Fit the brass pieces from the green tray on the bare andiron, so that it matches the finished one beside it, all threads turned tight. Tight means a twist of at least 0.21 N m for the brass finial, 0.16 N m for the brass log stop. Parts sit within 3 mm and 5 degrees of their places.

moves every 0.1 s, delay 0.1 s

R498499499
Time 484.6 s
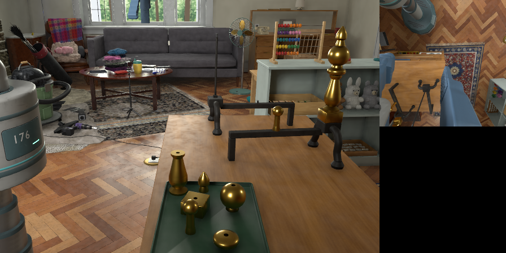C520 R458519588500600500527500596090e389431527

B503503500
B510511500
B520522500
R502500501 B528531500
R502500501 B535538499
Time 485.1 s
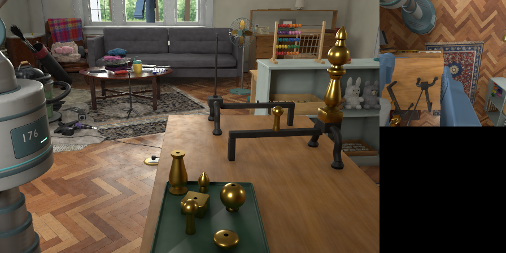C520 R465519593500600500527500596090e395431531

B539542499
B540544500
B538542500
B534537500
B527530500
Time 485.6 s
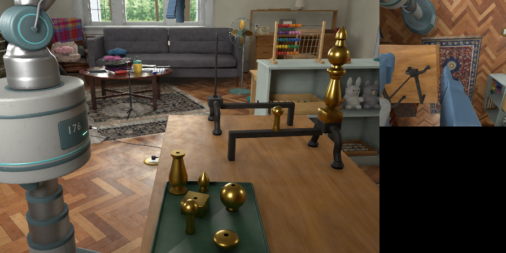C520 R494520610500600500527500596090e425431549

B519520500
B509509500
hold
hold
hold
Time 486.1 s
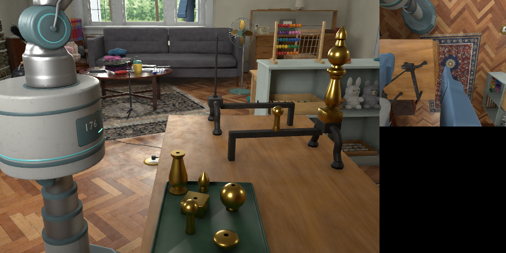C520 R500519613500600500527500596090e431431552

hold
hold
hold
hold
R499502489500500500460
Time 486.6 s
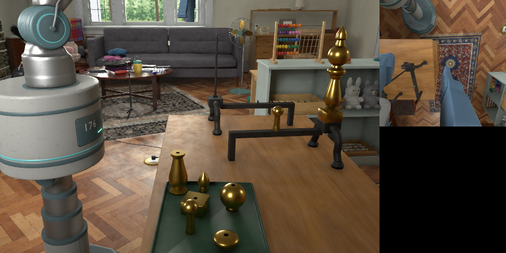C520 R500519613500600500527500596090e431431552

R499506478500500500460
R499509463500500500460
R499512452
R499514447500500500470
R499515447
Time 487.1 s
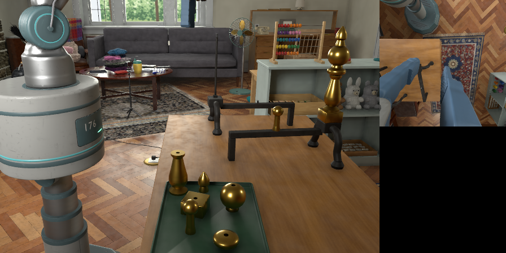C520 R501525596500600500527500596045e429428545

R499515447
R499515447
R499515447499501499500
R499515447
R499515447
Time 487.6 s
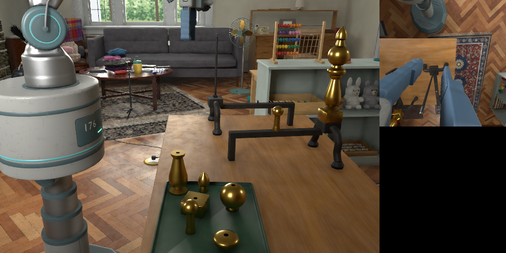C520 R501534567500600500528500596043e425424533

R499514447
R499515447
R499515447
R499515447
R499515447
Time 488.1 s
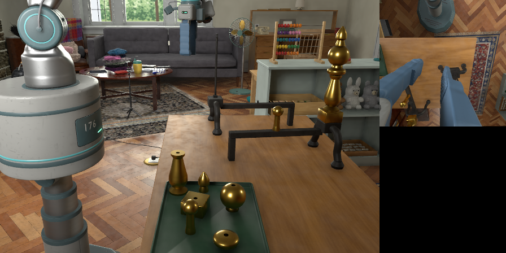C520 R502543538500600501528499596043e425422524

R500515447499501500500
R500515447
R500516447
R499515447
R499515446
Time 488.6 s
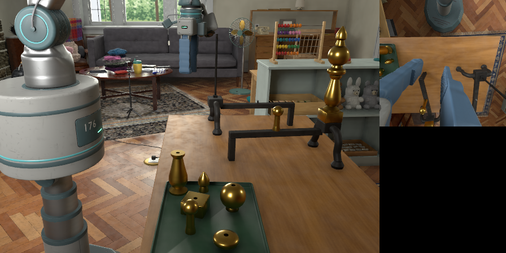C520 R502552509500600501529499596043e430424515

R500515446
R500516447
R500516448
R500516447
R500516447499501500500
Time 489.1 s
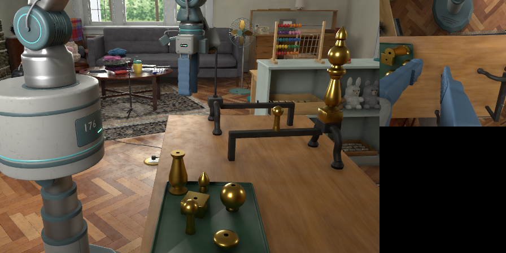C520 R503561480500600501529499596043e438429503

R500516447
R500516447
R500516448
R500516448
R500516448
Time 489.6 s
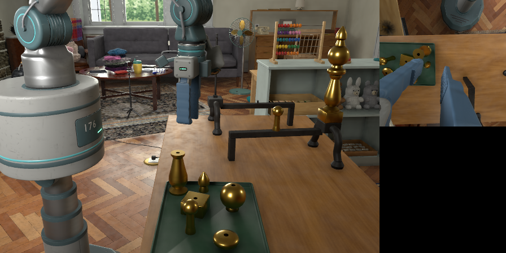C520 R503571452500600501530499596043e445437486

R501516448
R501516448
R501517448
R500517448
R500517449
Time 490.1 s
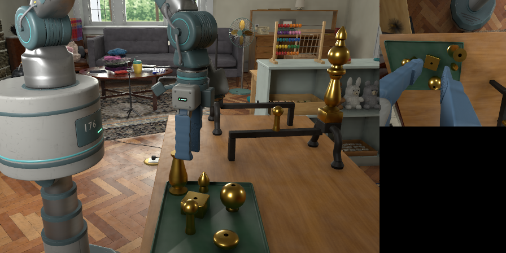C520 R504580423499600501530499596043e449450469

R500516453
R501515458
R501511470
R501507483
R500502494
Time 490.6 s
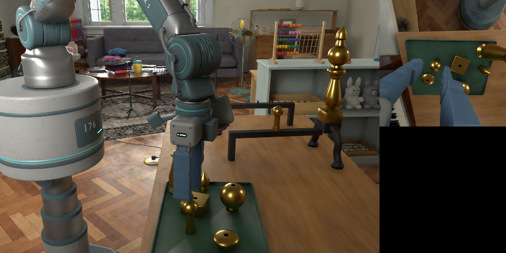C520 R504589401499600501530499596043e451465455

R500500499
hold
hold
hold
R499498501
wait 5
R499497503
hold
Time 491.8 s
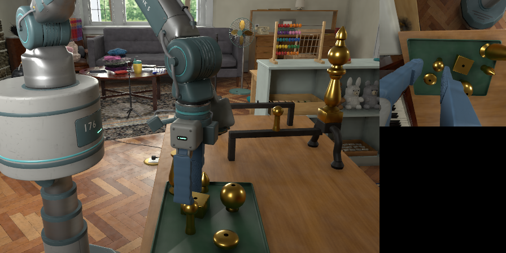C520 R504589399500600500530500596043e452466454

hold
hold
R500502504
R501507507
R501516507
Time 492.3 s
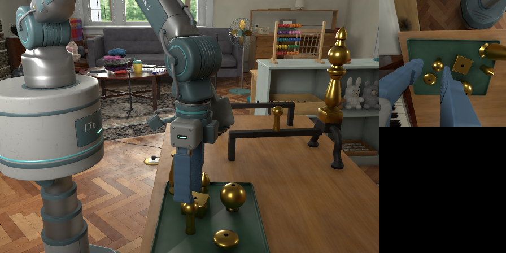C520 R504589400500600500530500596043e452466454

R500521503
R499520500
R499515498
R499510498
R498507499
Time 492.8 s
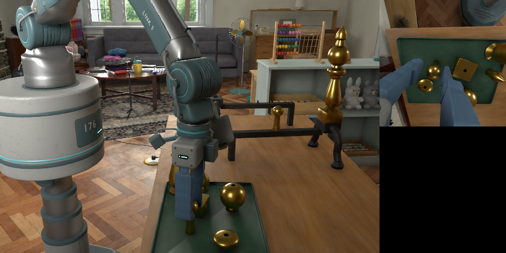C520 R505599401500600500530500596043e454472452

hold
R499500500
hold
hold
R499498501500500500460
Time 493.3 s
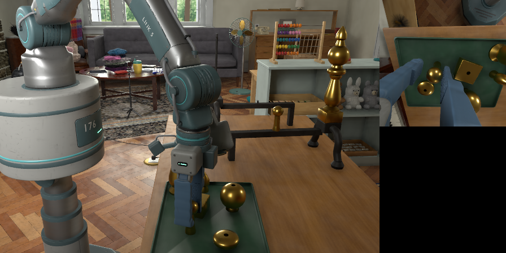C520 R504602400500600500530500596043e454473451

R499498501500500500460
R499498501500500499460
hold
R499499501500500500471
hold
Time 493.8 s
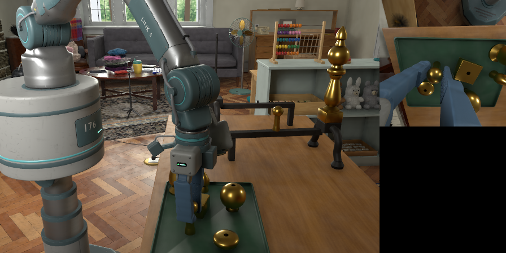C520 R504602400500600501530499596028e454473451

R500497502
R500490502
R500481503
R502470506
R506462511499498500500
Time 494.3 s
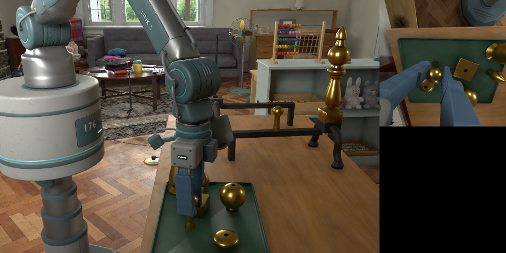C520 R504597401500600501530499596027e454471452

R512457519499496500500
R516457527500495501500
R520462533501493501500
R523468538501491500500
R524473541500489500500
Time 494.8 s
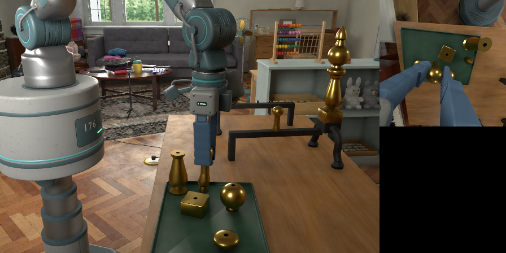C520 R513576414500600500520500598027e453458463

R524476543500488500500
R525479544500487500500
R526482544501486500500
R526485545501485500500
R525486546500485499500
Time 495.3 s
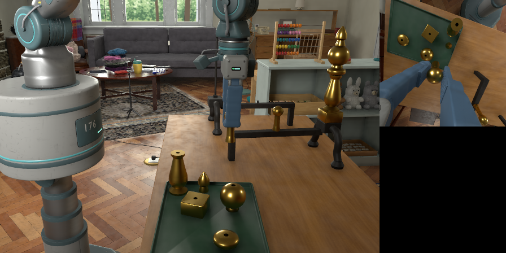C520 R527566437499600500496500600027e456451477

R525487547500485499500
R524489548500485500500
R524491548501485500500
R524491548501485500500
R523492548500486500500
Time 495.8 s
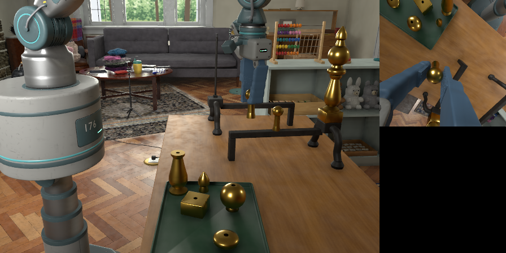C520 R540560463500600500467500594027e461449490

R522493548500486499500
R521494548501485499500
R521494548501485500500
R521495549500485500500
R520495550500485500500
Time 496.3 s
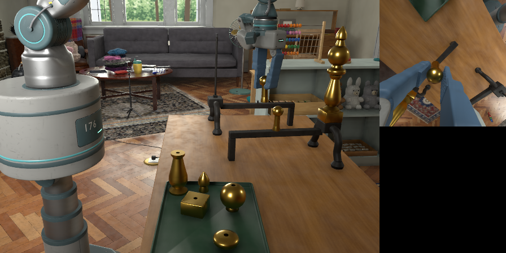C520 R554557493499600499440500580027e468453505

R518496550500485499500
R518496549501486499500
R517497549501486500500
R516498550500486500500
R514499551500486499500
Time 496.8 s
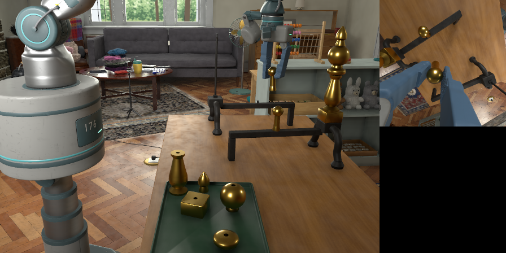C520 R563557518499600499422500562027e473458516

R512498551501488499500
R510499550501490499500
R508502550501491500500
R504504552500493500500
R499507550500495499500
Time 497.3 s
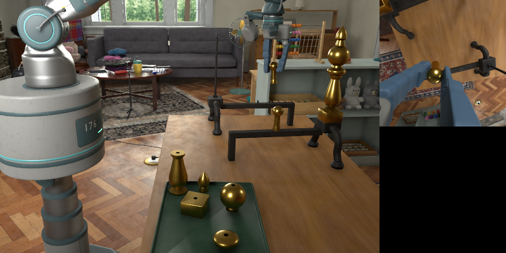C520 R569558549499600499410499544027e479469533

R488510542501497499500
R480513530501498500500
R480510515
R484506504
R491502498
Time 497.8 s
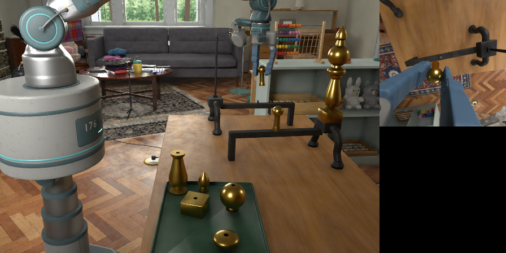C520 R562564563500600499409500541027e476467540

hold
hold
hold
R498498500500500499500
hold
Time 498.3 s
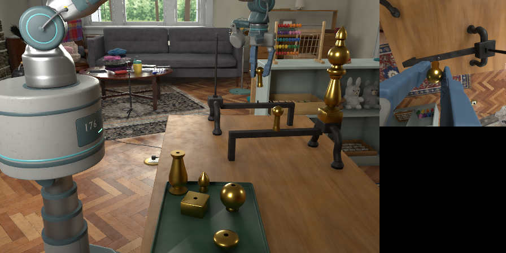C520 R561565563499600500409499541027e475466540

hold
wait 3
R498498498
R498498497
hold
hold
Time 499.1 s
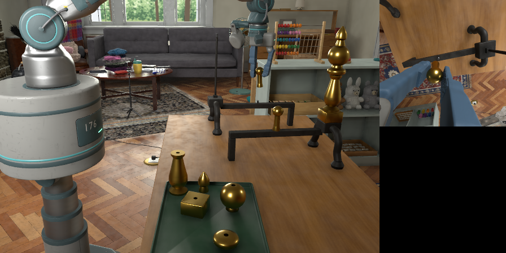C520 R561565563500600500409500541027e475465539

hold
R498506497501500502500
R498514495502500504500
R499521496503500505500
R498521498503500505500
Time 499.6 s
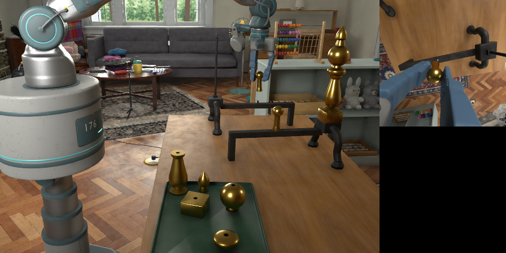C520 R561570561496600502409495541027e477468539

R497517500502500503500
R498511500501500501500
R498508499
R499506499
R499503499
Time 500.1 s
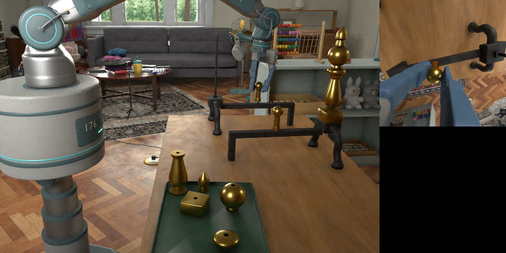C520 R560579562491599504409490540027e481475538

hold
hold
R500499500500513499500
R502499503500528499500
R503499504500539500500
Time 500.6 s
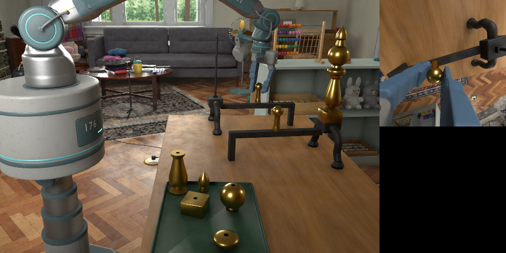C520 R561579562492599506415490552027e481476538

R505499504500546500500
R506499503500549499500
R506499502500549499500
R507499501499549500500
R507499499499549500500
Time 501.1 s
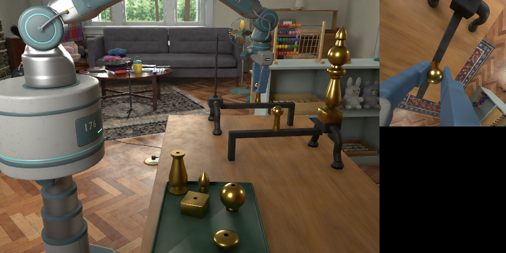C520 R564579564499600510486490599027e481474538

R506499498498549500500
R506499496497549500500
R505499495497549501500
R504498494498548501500
R503498493498548502500
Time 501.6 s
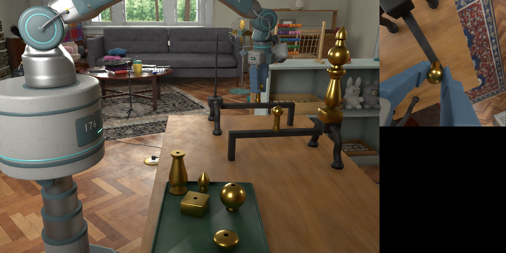C520 R567579563505600505572493570027e480474539

R501498493498549503500
R500497493499549503500
R499497493499548503500
R498496493500548503500
R497496493501549503500
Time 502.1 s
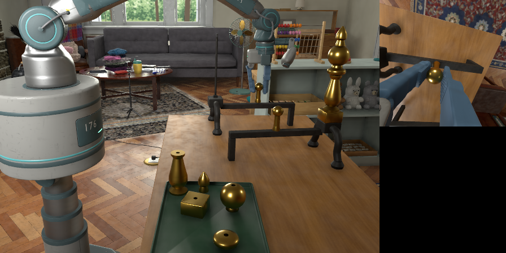C520 R568580559503600500599497485027e481476539

R496496494501549502500
R495496495501548502500
R495496496501542502500
R495495497501533501500
R497494498501519501500
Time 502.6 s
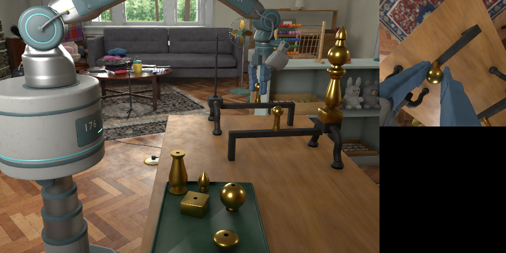C520 R567580557501600499553499415027e481476538

R498492499
R499492500
hold
hold
R499493500501500500519
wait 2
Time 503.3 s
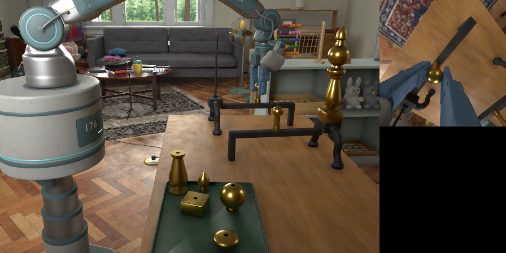C520 R566580557500600499544499410027e481475538

R499493500
hold
hold
R499500499501492500500
R502500498501477500500
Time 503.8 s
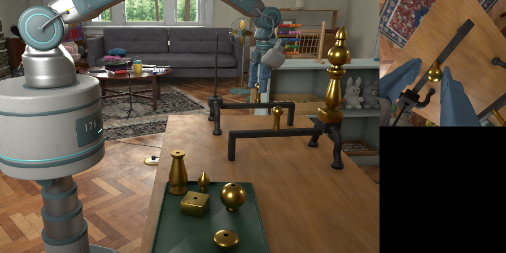C520 R567578557500600499545499411046e481475537

R505500500500463500500
R505499504500454500500
R503499507500449500500
R501498508500447500500
R500499508500447500500
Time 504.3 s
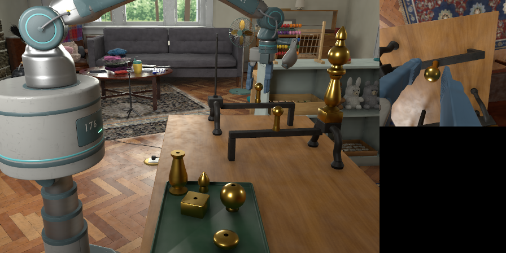C520 R569578559500600500598500480046e483479539

R498499508500447499500
R496499508501447499500
R494498508501447500500
R493499506500447500500
R492499505500447500500
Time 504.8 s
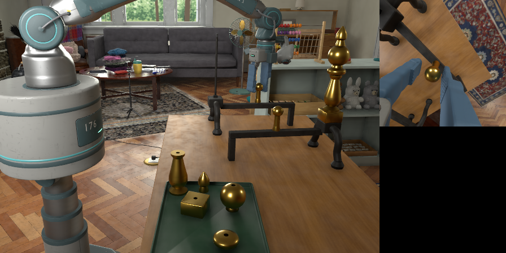C520 R568579563500600500576500565046e482479540

R490498504500447500500
R489498502500447500500
R490498500501447500500
R490499498500447501500
R491499496500447500500
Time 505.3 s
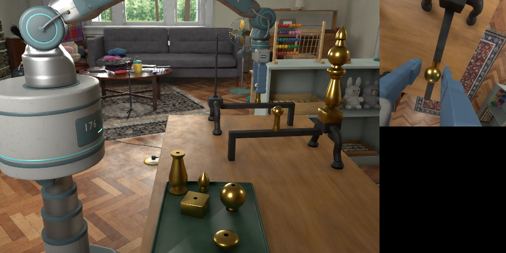C520 R564579565500600500485500599046e480475541

R491499495500447500500
R493498493500451500500
R496498493500458500500
R497499494500471501500
R498499497500487501500
